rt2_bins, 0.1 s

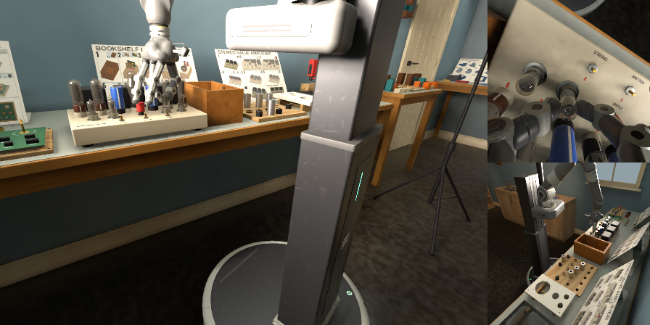R 467 122 938, -1 2 -100, -21 98 3, 14, tips 0 -20 175, 30 100 174, 0 17 178, -30 95 177. Base. Camera -289 625 1086, 57 -71 -41, -77 -64 4

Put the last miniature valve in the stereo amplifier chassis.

0 128 128 125 128 128 128 255 128 128 128 128 128 128 128 128 128 128 128 128 128 128 128
